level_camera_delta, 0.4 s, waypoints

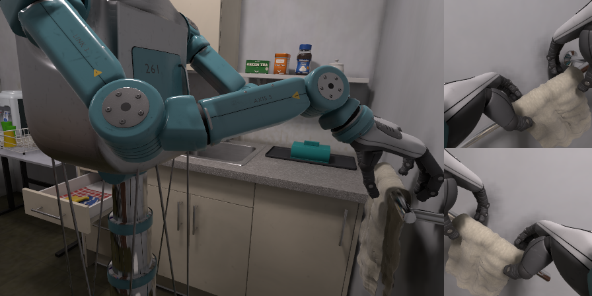R 308 170 432, 30 94 14, 90 -23 -36, 52, tips 15 14 124, 21 80 125, 4 80 125. L 354 169 545, 13 94 -31, -90 24 36, 51, tips 15 -14 124, 21 -80 125, 4 -80 125. Base. Camera 706, 1 25 97, 100 -5 0

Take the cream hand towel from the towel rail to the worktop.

R500500500500500500487t501506500i500493500m500493500 L500500500500500500487t500492500i500505500m500507500 B500500500
